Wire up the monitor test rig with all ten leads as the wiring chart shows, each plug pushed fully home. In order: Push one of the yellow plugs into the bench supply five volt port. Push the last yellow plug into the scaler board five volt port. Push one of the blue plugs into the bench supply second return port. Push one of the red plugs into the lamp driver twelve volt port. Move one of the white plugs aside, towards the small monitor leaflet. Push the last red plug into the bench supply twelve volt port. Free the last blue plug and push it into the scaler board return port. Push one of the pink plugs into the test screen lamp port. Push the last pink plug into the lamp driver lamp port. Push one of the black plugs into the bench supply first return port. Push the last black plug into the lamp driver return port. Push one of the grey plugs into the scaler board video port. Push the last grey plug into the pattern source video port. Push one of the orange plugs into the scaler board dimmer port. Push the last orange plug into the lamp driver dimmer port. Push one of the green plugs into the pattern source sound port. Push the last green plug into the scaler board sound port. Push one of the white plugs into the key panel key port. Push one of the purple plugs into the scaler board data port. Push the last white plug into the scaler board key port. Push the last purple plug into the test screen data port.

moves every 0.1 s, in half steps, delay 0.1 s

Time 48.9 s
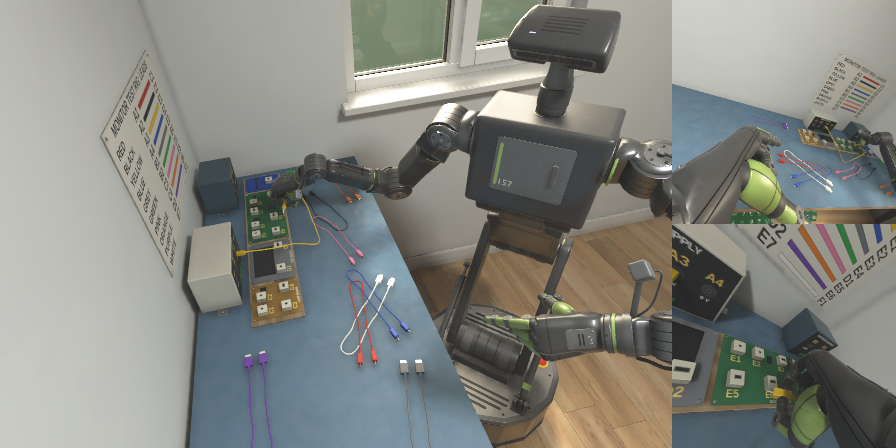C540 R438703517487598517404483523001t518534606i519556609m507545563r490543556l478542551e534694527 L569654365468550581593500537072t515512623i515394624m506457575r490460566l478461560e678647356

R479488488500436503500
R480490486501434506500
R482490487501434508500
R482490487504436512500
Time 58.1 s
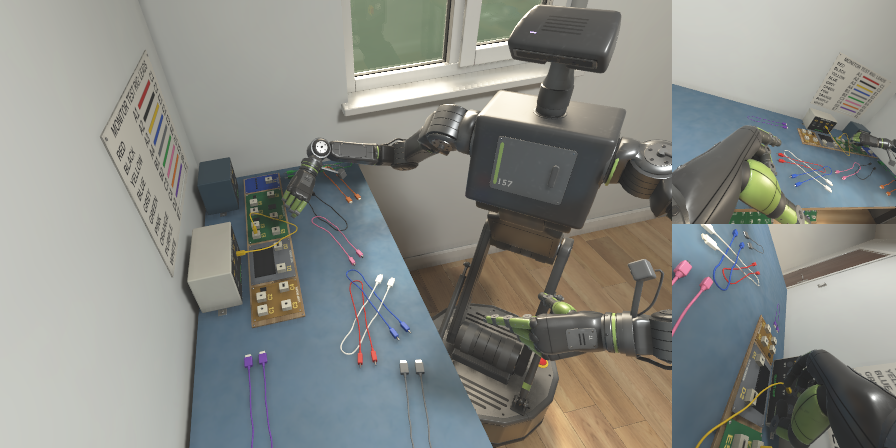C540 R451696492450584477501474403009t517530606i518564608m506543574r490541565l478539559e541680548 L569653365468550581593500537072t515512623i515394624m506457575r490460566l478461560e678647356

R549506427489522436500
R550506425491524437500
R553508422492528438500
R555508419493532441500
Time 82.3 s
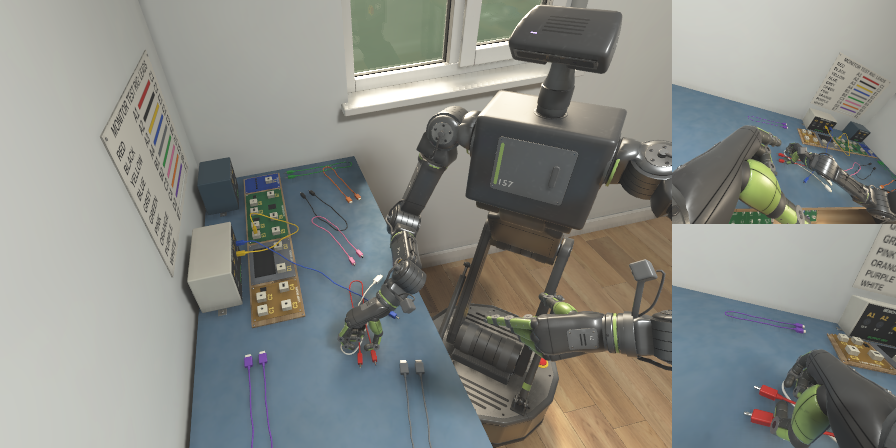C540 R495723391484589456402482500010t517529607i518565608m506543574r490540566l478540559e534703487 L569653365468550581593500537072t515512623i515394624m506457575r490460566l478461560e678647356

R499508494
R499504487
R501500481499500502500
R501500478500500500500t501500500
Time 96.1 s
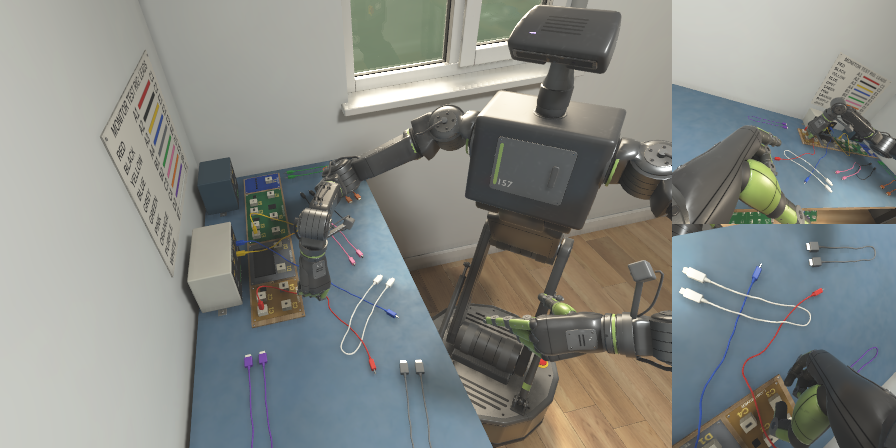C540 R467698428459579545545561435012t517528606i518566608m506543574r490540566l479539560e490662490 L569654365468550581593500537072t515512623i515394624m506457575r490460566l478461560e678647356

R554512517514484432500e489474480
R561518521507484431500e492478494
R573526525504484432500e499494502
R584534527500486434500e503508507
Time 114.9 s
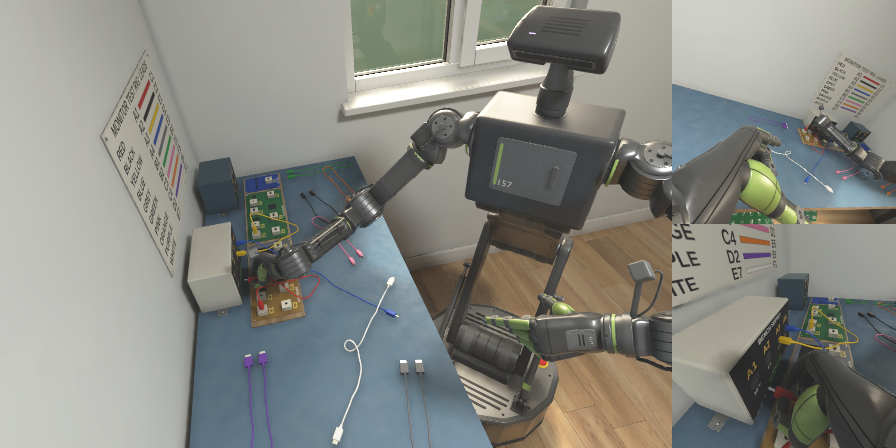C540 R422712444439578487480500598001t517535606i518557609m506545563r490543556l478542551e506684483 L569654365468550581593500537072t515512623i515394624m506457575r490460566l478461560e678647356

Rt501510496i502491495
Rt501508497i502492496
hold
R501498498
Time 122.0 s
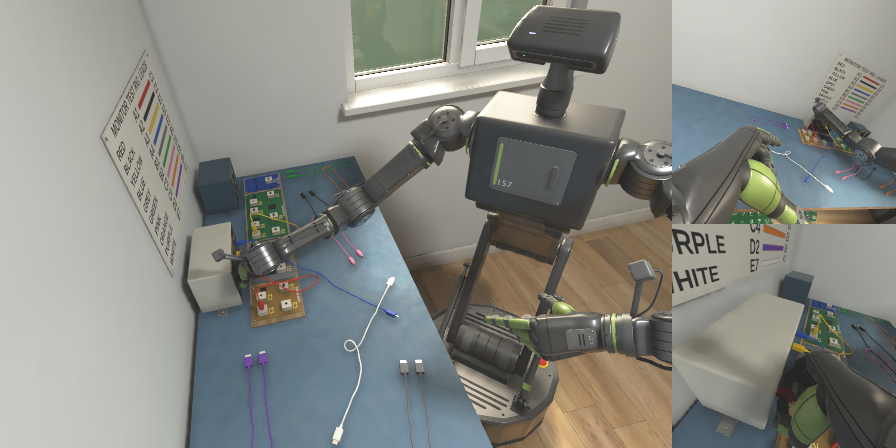C540 R415708442458590493483500599004t517533607i518560610m506545562r489543556l478542551e499671469 L569654365468550581593500537072t515512623i515394624m506457575r490460566l478461560e678647356

R508488503i500503498m500499508l501498505
R513484506i500499499m500500506r501497504
R517476507m500500505r501498504
R523470506l500500502
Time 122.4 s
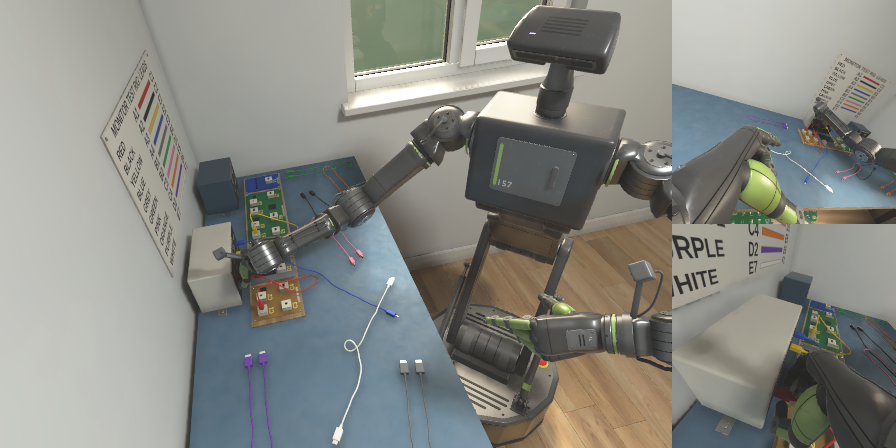C540 R417706442458590493483500599010t517529607i517565608m506543571r490540562l478539556e499673471 L569654365468550581593500537072t515512623i515394624m506457575r490460566l478461560e678647356

R515478503r500500502
R506492502r500500502l500500502
hold
R502498501r500500502l501500502
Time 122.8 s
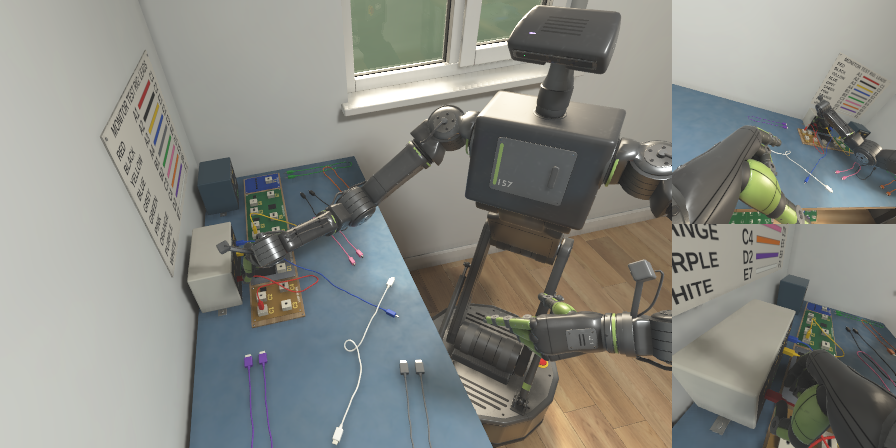C540 R419703443458590493483500599010t517529607i518565608m506543574r491540564l478539557e499673472 L569654365468550581593500537072t515512623i515394624m506457575r490460566l478461560e678647356

R506496502
R527486507e502510518
R550476513500498500500e505522538
R561472518498480499500
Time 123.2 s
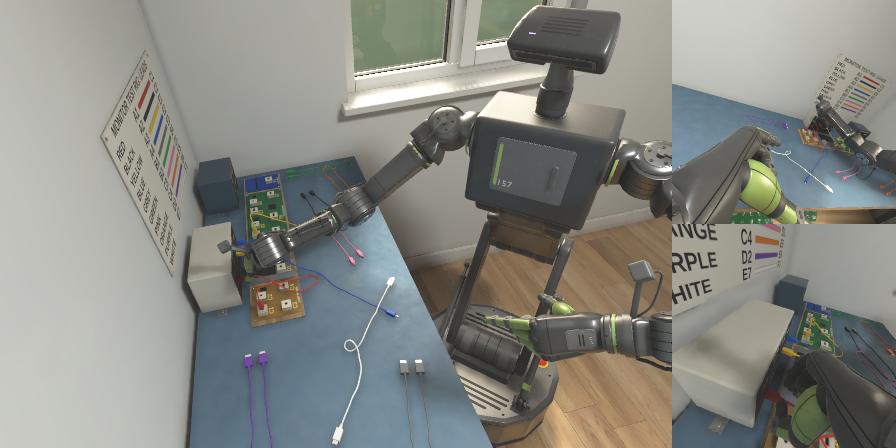C540 R422701443458590493483499599010t517529607i518565608m506543574r491540566l479539559e500676477 L569654365468550581593500537072t515512623i515394624m506457575r490460566l478461560e678647356

R564472521498460496500
R558474522500444497500
R551478519498434499500
R546480515499430502500e515500614
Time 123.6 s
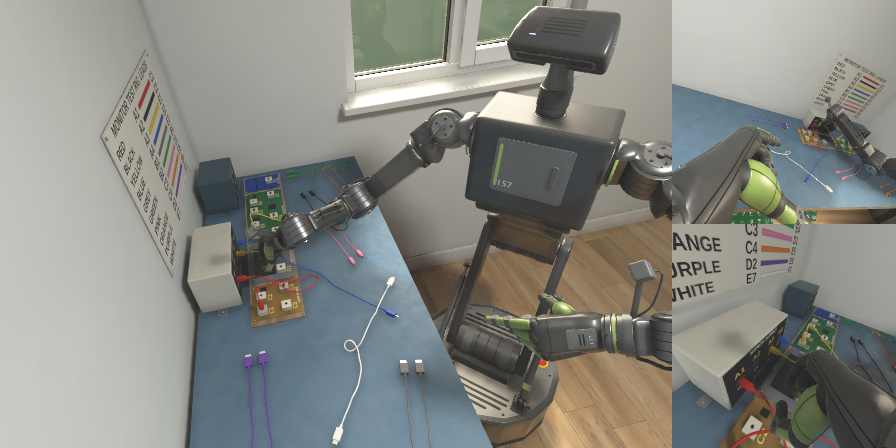C540 R434696446462591482458500591010t517529607i518565608m506543574r491540566l479539559e503681491 L569653365468550581593500537072t515512623i515394624m506457575r490460566l478461560e678647356

R544482511499430504500
R545484510499430504500
R549486508499430504500
R552490503499430504500
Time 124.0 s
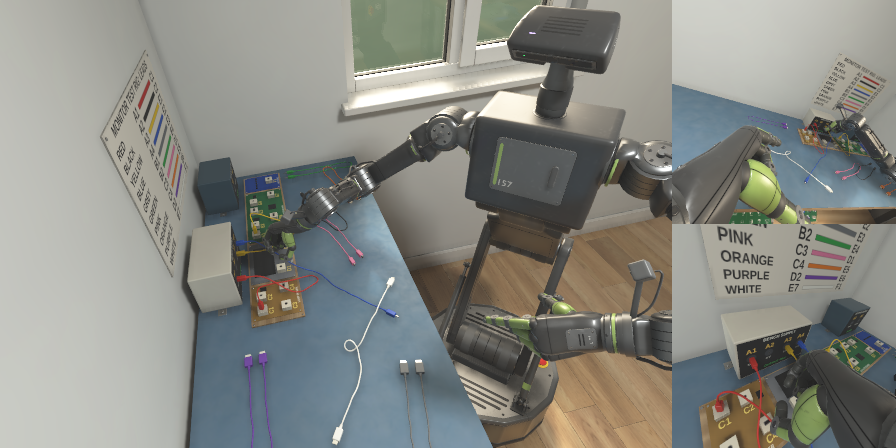C540 R444693448474590465418499558010t517529607i518565608m506543574r491540566l479539559e507680515 L569654365468550581593500537072t515512623i515394624m506457575r490460566l478461560e678647356

R554494499500430503500
R556498493500432503500
R560504488502432501500
R564514482501430498500e521476547
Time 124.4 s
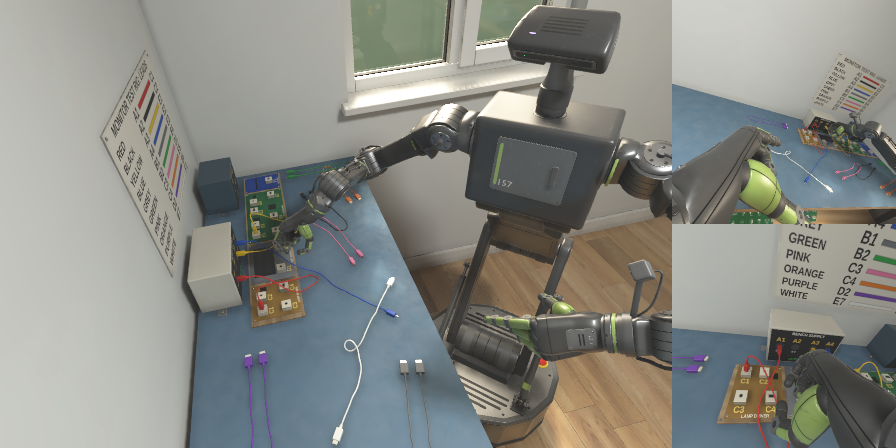C540 R456692447492590456400496509010t517529607i518565608m506543574r491540566l479539559e514676533 L569654365468550581593500537072t515512623i515394624m506457575r490460566l478461560e678647356

R570522474500430497500e511472537
R579530465497432493500
R589536458496432492500
R600542453494440491500
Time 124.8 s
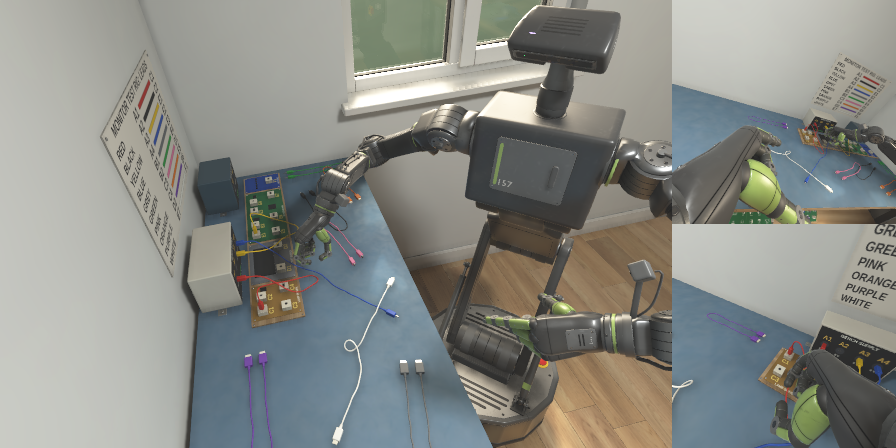C540 R472697441516590459409498458010t517529607i518565608m506543574r491540566l479539559e517671541 L569654365468550581593500537072t515512623i515394624m506457575r490460566l478461560e678647356

R605548452494448491500
R604550451494460491500
R597552456493470493500
R581548465495480494500
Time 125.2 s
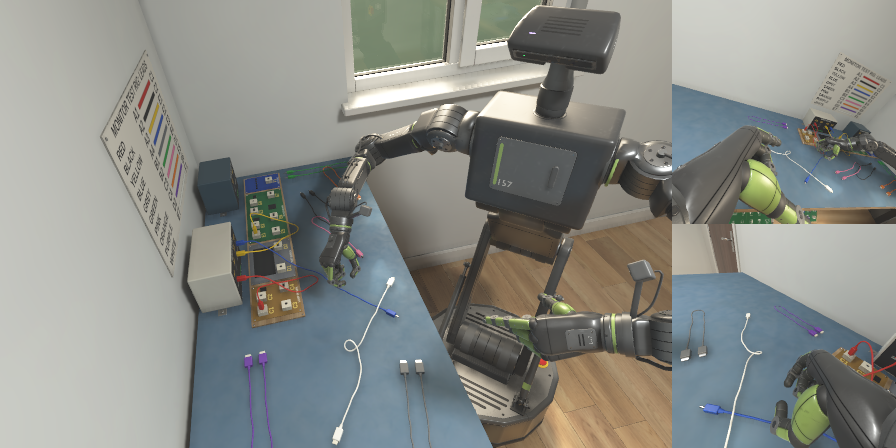C540 R494707431536587466432500427010t517529607i518565608m506543574r491540566l479539559e515671539 L569654365468550581593500537072t515512623i515394624m506457575r490460566l478461560e678647356

R561542472498488496500
R535524485
R512508496
hold
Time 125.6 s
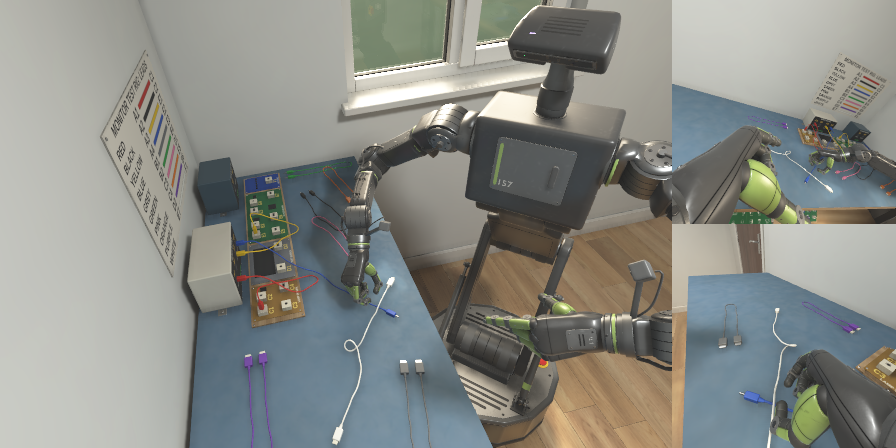C540 R507715425542585468439500420010t517529607i518565608m506543574r491540566l479539559e517677535 L569654365468550581593500537072t515512623i515394624m506457575r490460566l478461560e678647356

hold
hold
hold
R524504487502500504500
R543512474506498509500
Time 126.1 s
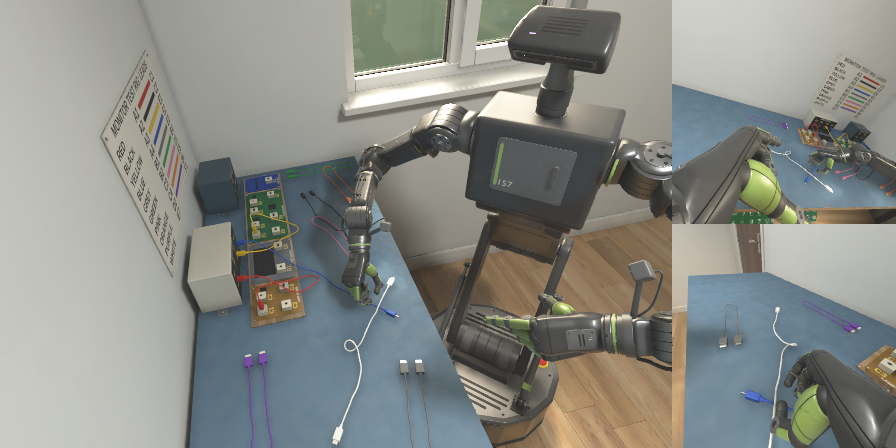C540 R509716424541585469439500420010t517529607i518565608m506543574r491540566l479539559e518679534 L569654365468550581593500537072t515512623i515394624m506457575r490460566l478461560e678647356

R549524469509498511500
R544534472509498511500
R529530484504500508500
R511520495
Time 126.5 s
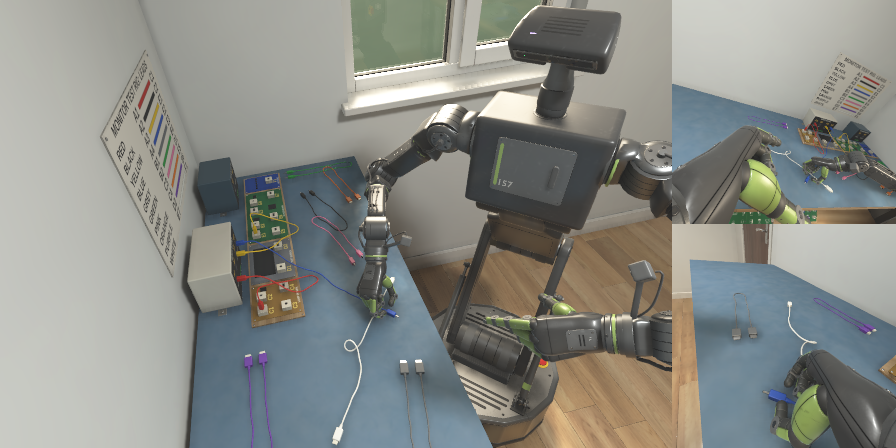C540 R517723418535590474440500420010t517529607i518565608m506543574r491540566l479539559e523688527 L569654365468550581593500537072t515512623i515394624m506457575r490460566l478461560e678647356

R503514502
R500508503
R500504503
hold
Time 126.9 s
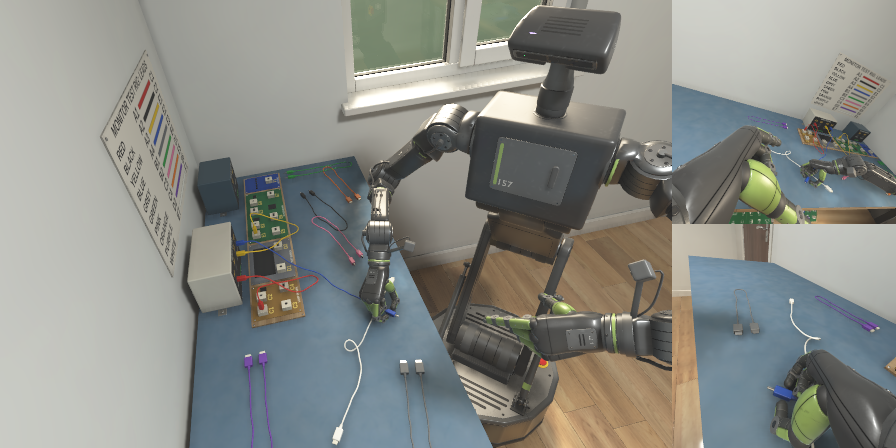C540 R517725418535590474440500420010t517529607i518565608m506543574r491540566l479539559e524688527 L569654365468550581593500537072t515512623i515394624m506457575r490460566l478461560e678647356

Rt500501500
hold
hold
R499500502t500505500i500495500
R498500503
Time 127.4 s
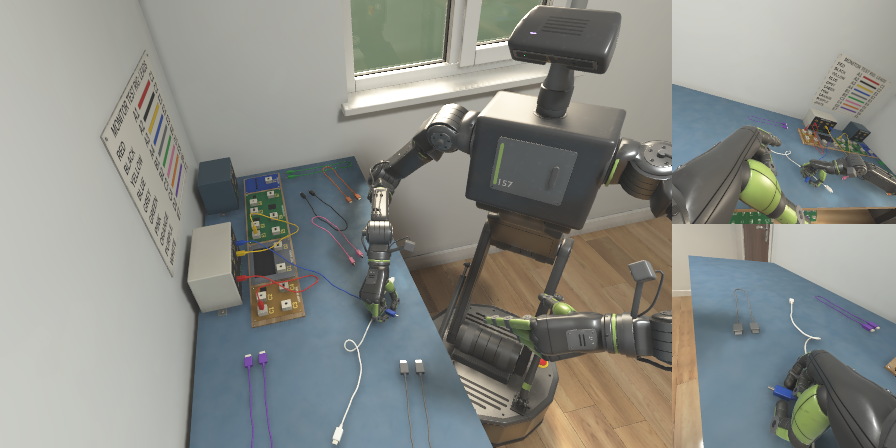C540 R517725418535590474440500420008t518530606i518564608m506543574r491540566l479539559e524688527 L569654365468550581593500537072t515512623i515394624m506457575r490460566l478461560e678647356

Ri501495500
Ri501495500
Ri501495500
Rt500499500i500499500
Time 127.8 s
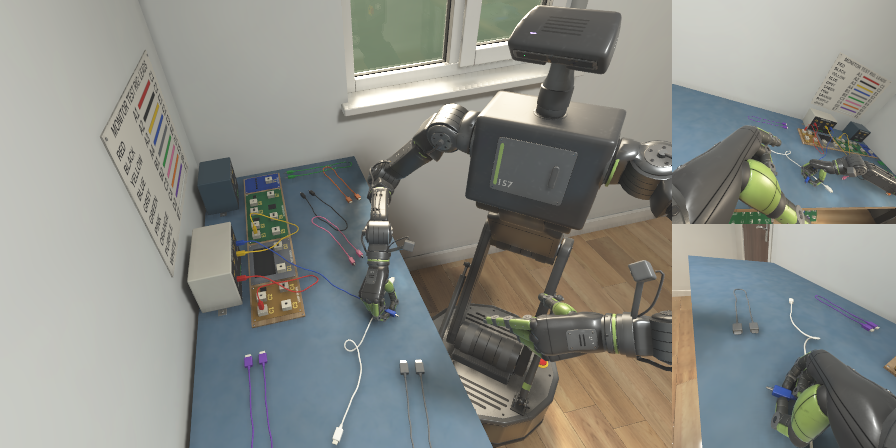C540 R517725419535590474440500420002t518534607i519559608m507543574r491540566l479539559e524688527 L569654365468550581593500537072t515512623i515394624m506457575r490460566l478461560e678647356

Rt500504497i501494497m500500499r500501499l500500499
Rt501511495i502489494m500500497r500500497l500500498
Rt501515492i502486491l500500497
Rt501513494i502487493m500500497r500500497
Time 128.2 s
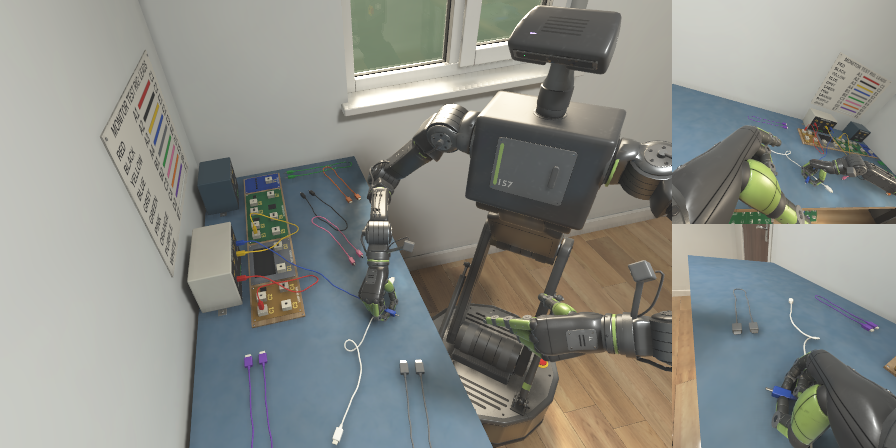C540 R517725419535590474440500420001t518534606i520557608m507543572r491540564l479539558e524688527 L569654365468550581593500537072t515512623i515394624m506457575r490460566l478461560e678647356

Rt501512494i501488493m500500497r500500497l501501497
Rt500507497i499492496m500500497r500500497
Rt501509496i502490495m500500497r500500497l501501498
Rt501511495i502489494m500500497r499500497l500500498
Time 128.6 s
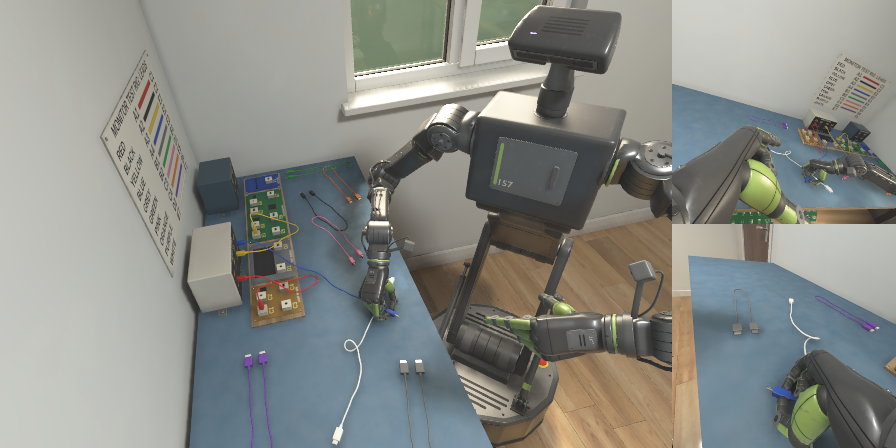C540 R517725419535590474440500420001t518534606i518557608m507544568r491540560l479540554e524688527 L569654365468550581593500537072t515512623i515394624m506457575r490460566l478461560e678647356

R500496503t502514492i503486491m500500497l500500498
R498476506t503521487i505480486m500500497r500501498
R497452510m500501498l500501499
R501438523t502517490i504483489m500501498r500501498l500501498
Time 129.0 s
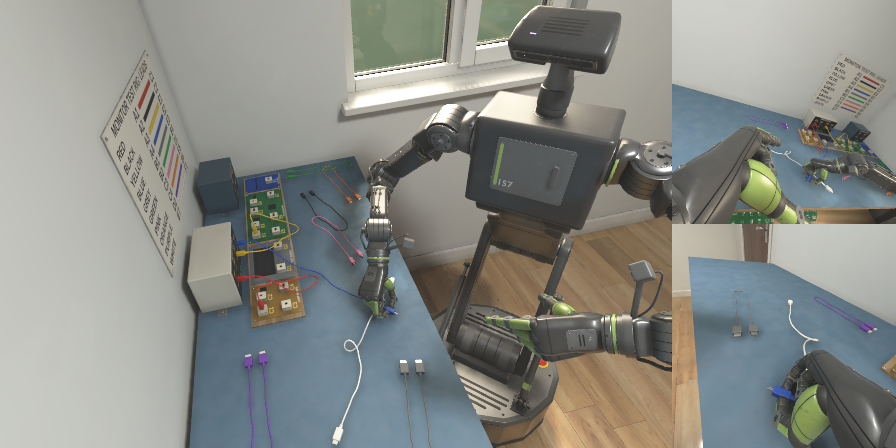C540 R517722419535590474440500420001t518534606i518557608m507544564r490540558l479540552e523688528 L569654365468550581593500537072t515512623i515394624m506457575r490460566l478461560e678647356

R505434535t501513493i503487492m500501498
R512444548r499501498l500501499
R518456562t501515492i503485491
R517466569t502517490i504483489r500502500
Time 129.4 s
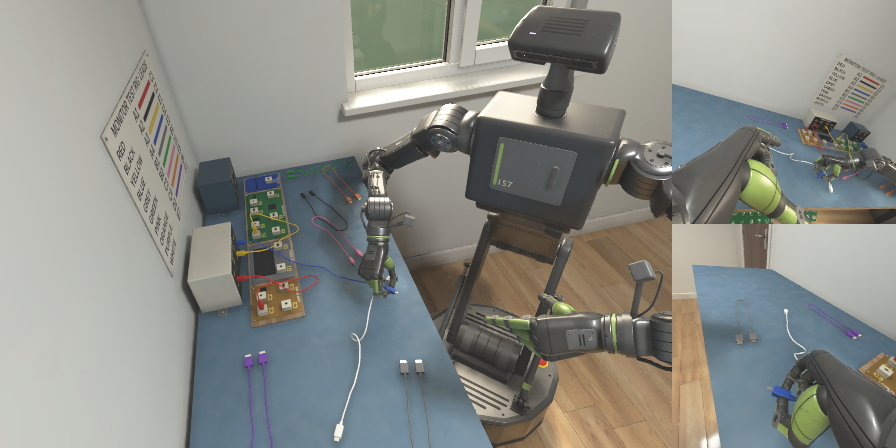C540 R519710428535590474440500420001t518534607i518557608m507545562r490541556l478542551e520680535 L569654365468550581593500537072t515512623i515394624m506457575r490460566l478461560e678647356

R512472572t502520488i504481487r500502500
R506478575t503522486i505479485m500500501
R500482576t503524484i505478483e560452567
R496488575i505477483e580472557
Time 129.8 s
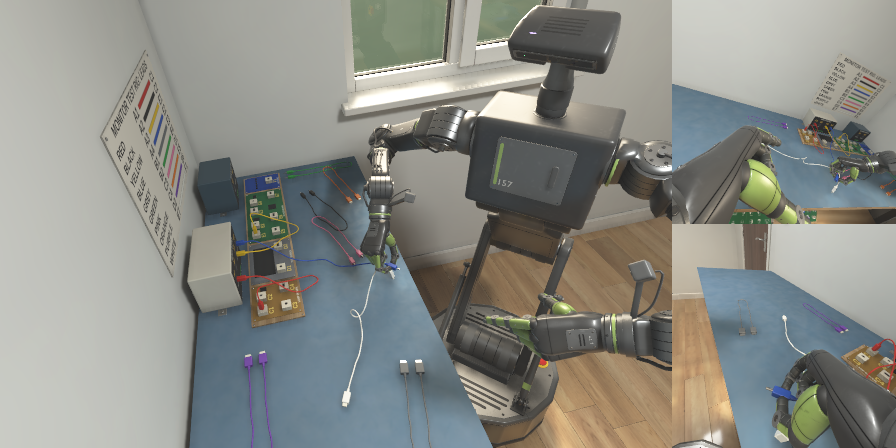C540 R521704443535590473440500420001t518534607i518557609m507545562r490543556l478542551e527668550 L569654365468550581593500537072t515512623i515394624m506457575r490460566l478461560e678647356

R492490577e596490544
R492490577e603500531
R494488577e601504520
R496488568502500501500e588506511
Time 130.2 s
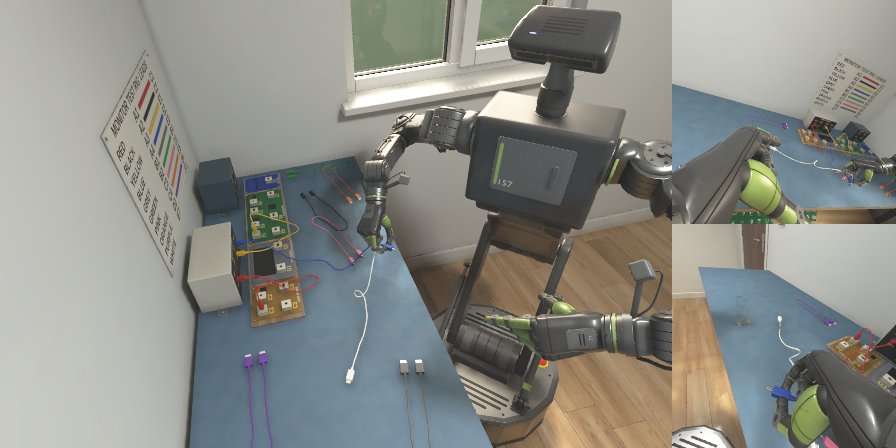C540 R519702461535590473440499420001t518534607i519556609m507545563r490543556l478542551e552665561 L569653365468550581593500537072t515512623i515394624m506457575r490460566l478461560e678647356

R497492557e568508501
R497496532e536506498
Rt503524484i505478483
Rt502520488i504482487m500501499r500501499
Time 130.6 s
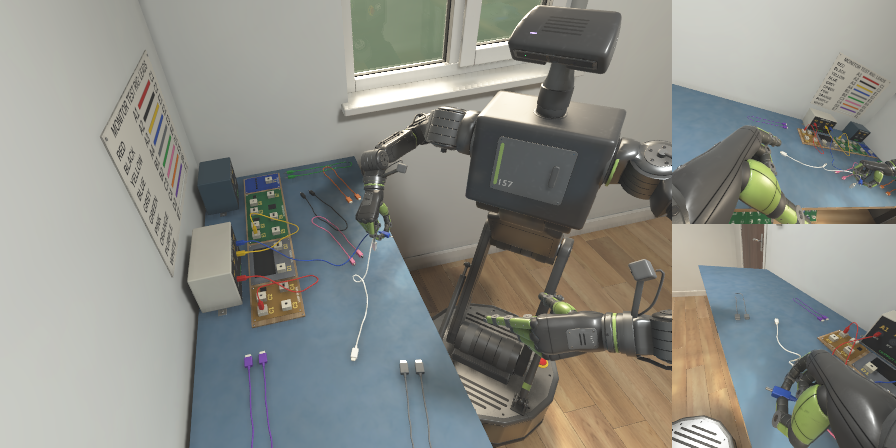C540 R518701469534590473440499420001t518534607i519556609m507545563r490543556l478542551e562666561 L569653365468550581593500537072t515512623i515394624m506457575r490460566l478461560e678647356

R500500500501500498500t501515492i503485491m500501498l500501499
Rt501513493i502487492m500500499l500500499
Ri503487492
Rl500500501
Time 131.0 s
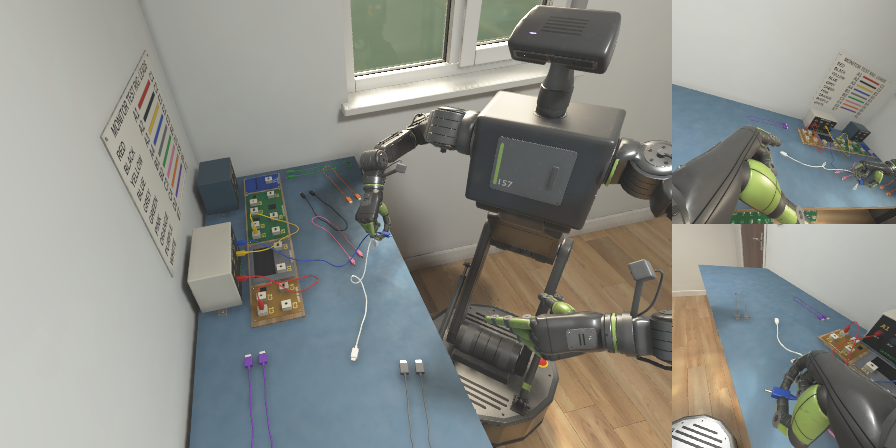C540 R518701469535590474440500420001t517535607i521556609m507545562r490544555l478542550e561666561 L569653365468550581593500537072t515512623i515394624m506457575r490460566l478461560e678647356

hold
hold
hold
hold
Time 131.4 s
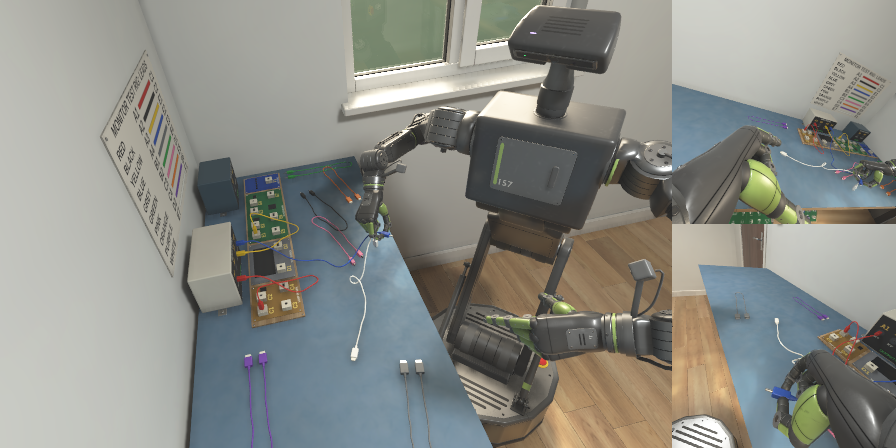C540 R518701469535590474440500420001t517534607i518556609m507545562r490544555l478542551e561666561 L569653365468550581593500537072t515512623i515394624m506457575r490460566l478461560e678647356

hold
hold
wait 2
R500498497 B500500499
R501498496500498500500 B500500497
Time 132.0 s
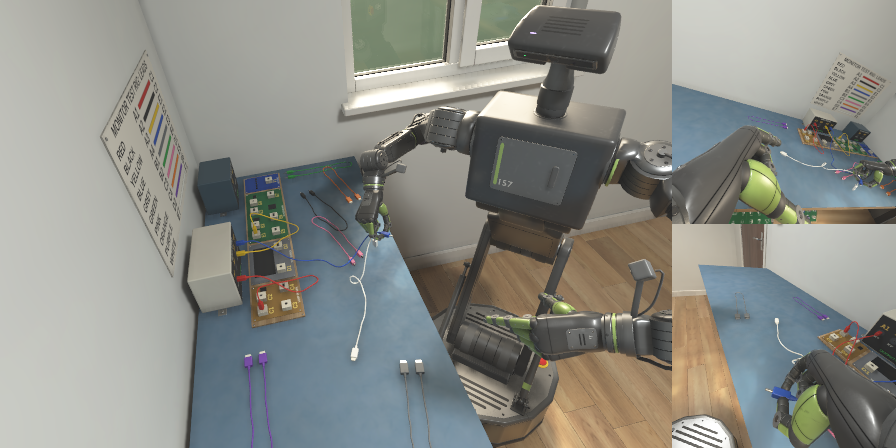C540 R518701469535590474440500420002t517534607i518556609m507545562r490544555l478542551e561666561 L569653365468550581593500537072t515512623i515394624m506457575r490460566l478461560e678647356

R500498493 B500500495
R499500492500498500500 B500500494
R500500490500496500500 B500500492
R501498488500496500500 B500500490
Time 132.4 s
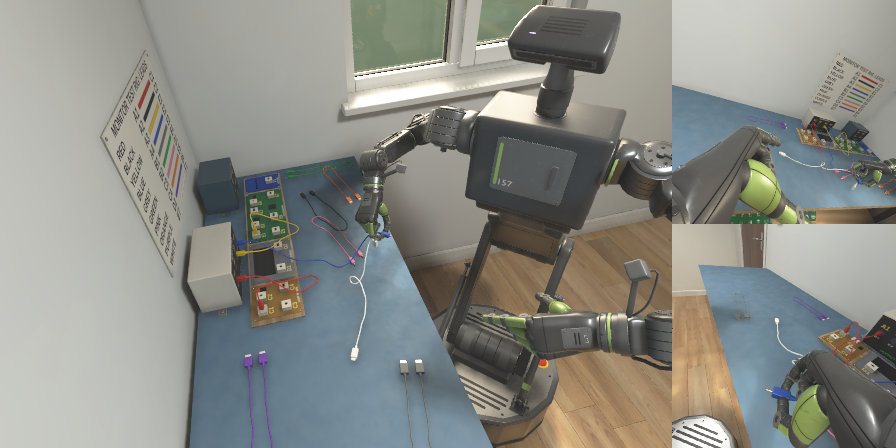C540 R518701469535590474440500420002t517534607i518556609m507545562r490544555l478542551e561667562 L567653366469550581594500535072t515512623i515394624m506457575r490460566l478461560e676647356

R500498486500496500500 B500500489
R500498483500496500500 B500500488
R499498480500494500500 B500500486
R501498478500494500500 B500500484
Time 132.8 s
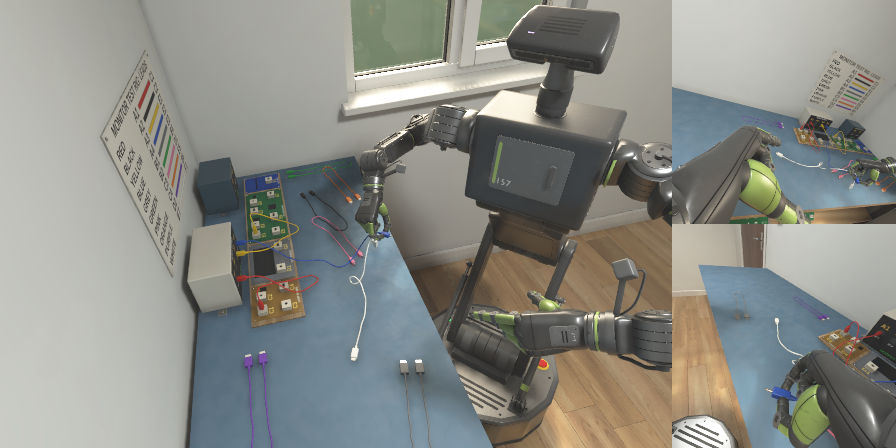C540 R518701469535590474440500420002t517534607i518556609m507545562r490544555l478542551e558668563 L563653368473550582595500531072t515512623i515394624m506457575r490460566l478461560e671647353

R501500478500494500500 B500500483
R502500477499494502500t501513493m500500501r500499501l501499500 B500500482
R501498474499492502500 B500500481
R500498473500492500500 B500500480
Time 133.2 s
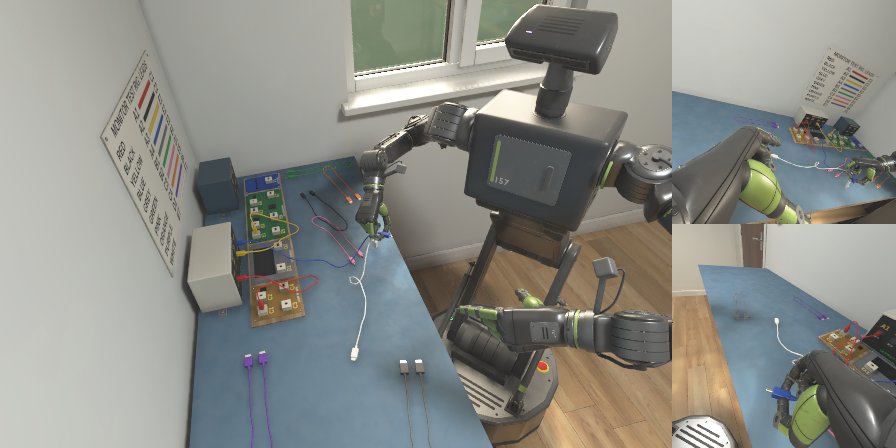C540 R518701469535590474440500420002t516534607i518556610m507545562r490543556l478542551e557669564 L559653370477550583596500527072t515512623i515394624m506457575r490460566l478461560e667647351

R500498473500492500500 B500500479
R501498471500492500500 B500500478
R501498471498492499500 B500500477
R500498468498490499500 B500500476
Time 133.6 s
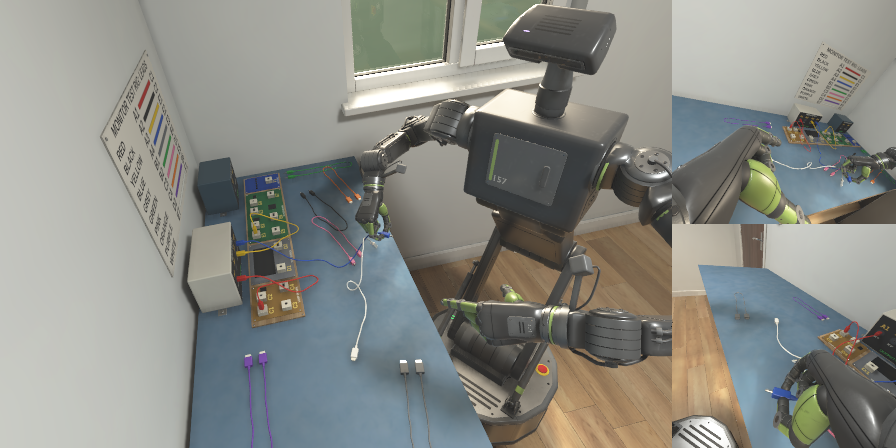C540 R518701469535590474440500420002t516534607i518556610m507545563r490543556l478541551e555670566 L552654374482550585598500521072t515512623i515394624m506457575r490460566l478461560e659647348

R500498468500490500500 B500500476
R500498468500490500500 B500500476
R500498468499490502500 B500500475
R502498467499492502500 B500500475
